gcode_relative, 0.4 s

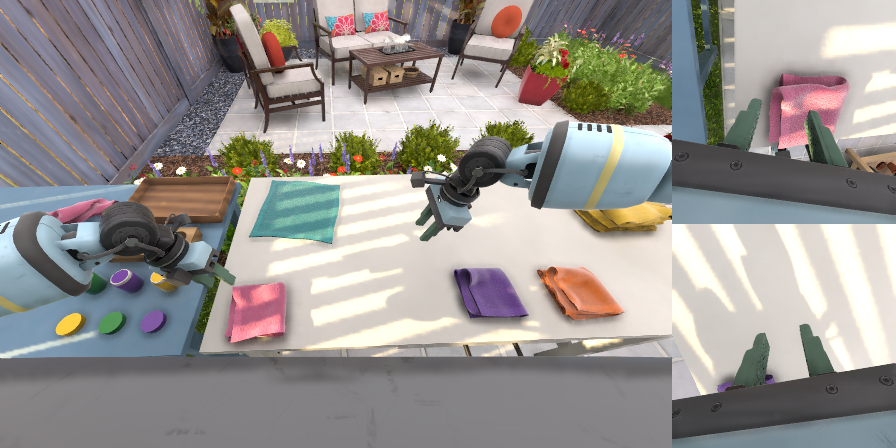R 501 -216 914, 4 21 -98, 100 1 4, 36. L 386 268 869, 0 -31 -95, -3 -95 31, 50. Base. Head 0 52. Camera 161 0 1360, 62 0 -78, 0 -100 0

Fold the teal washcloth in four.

T1 G91 G1 X8.7 Y32.9 Z-1.9 A0.5 B0.0 C0.0 S33.2
T2 G91 G1 X25.4 Y-1.2 Z2.8 A2.2 B-3.4 C-12.2 S47.0
